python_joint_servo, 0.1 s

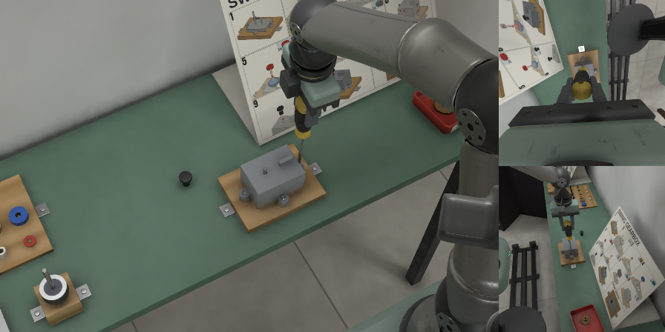R joints -8 9 -3 117 0 53 -81, 451 32 220, 2 -1 -100, -100 8 -2, 31. Torso joints 505. Camera -165 480 1331, 44 -25 -86, -47 -88 1
arm.servo_j([-0.139, 0.152, -0.060, 2.050, -0.002, 0.923, -1.407])
arm.gripper.move(0.031)
torso.move(0.505)

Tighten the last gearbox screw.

arm.servo_j([-0.100, 0.154, -0.022, 2.056, -0.001, 0.911, -1.776])
arm.gripper.move(0.025)
